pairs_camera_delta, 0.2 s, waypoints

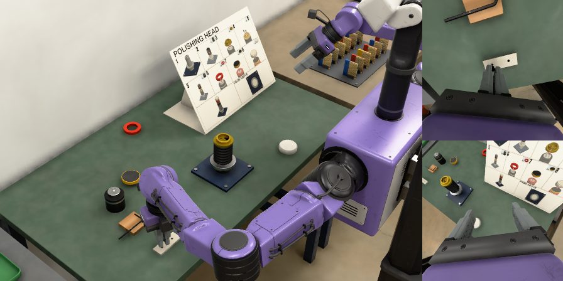R 271 -251 1831, -71 56 42, -3 -63 78, 82. L -128 262 1534, -1 77 64, 90 -27 34, 7. Base. Camera 1215, 1 -78 -63

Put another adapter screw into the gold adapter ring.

R: position x=+0 y=+0 z=+0 | L: position x=+15 y=-38 z=+7 rotation rx=-0.5 ry=-1.6 rz=-1.3 grip=-7 | base forward=+0 left=+0 turn_left=+0.0
